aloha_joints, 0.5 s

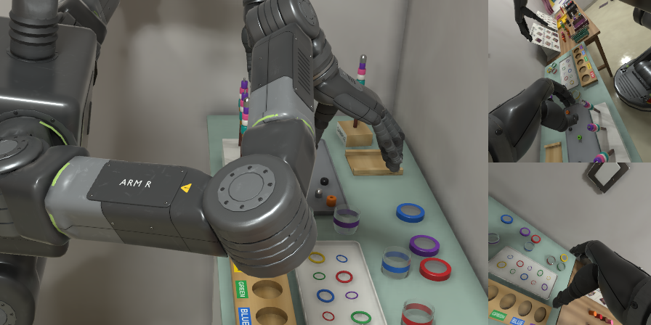R joints 110 35 -72 114 -107 101 -106, 471 -98 1055, 0 0 -100, 100 0 0, 96, tips 15 -12 123, 21 106 124, 4 106 125, -13 107 122, -28 104 102. L joints 140 80 -117 110 130 -77 -50, 382 310 991, 0 0 -100, -19 98 0, 20, tips 15 -30 124, 23 -64 125, 7 -65 125, -10 -40 66, -21 -39 60. Torso joints 207. Base. Camera 235 -1071 1584, 8 87 -48, 100 -7 4
[2.438, 1.395, -2.050, 1.917, 2.262, -1.341, -0.874, 0.21, 0.015, -0.030, 0.124, 0.023, -0.064, 0.125, 0.007, -0.065, 0.125, -0.010, -0.040, 0.066, -0.021, -0.039, 0.060, 1.918, 0.610, -1.249, 1.990, -1.865, 1.769, -1.847, 1.00, 0.015, -0.012, 0.123, 0.021, 0.106, 0.124, 0.004, 0.106, 0.125, -0.013, 0.107, 0.122, -0.028, 0.104, 0.102, 0.207, 0.000, 0.000, 0.000]

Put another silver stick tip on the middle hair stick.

[2.305, 1.396, -2.143, 1.698, 2.174, -1.165, -0.938, 0.22, 0.015, -0.029, 0.124, 0.023, -0.065, 0.125, 0.007, -0.065, 0.125, -0.010, -0.040, 0.066, -0.021, -0.039, 0.060, 1.918, 0.611, -1.248, 1.992, -1.864, 1.769, -1.847, 1.00, 0.015, -0.012, 0.123, 0.021, 0.106, 0.124, 0.004, 0.106, 0.125, -0.013, 0.107, 0.122, -0.028, 0.104, 0.102, 0.207, 0.000, 0.000, 0.000]
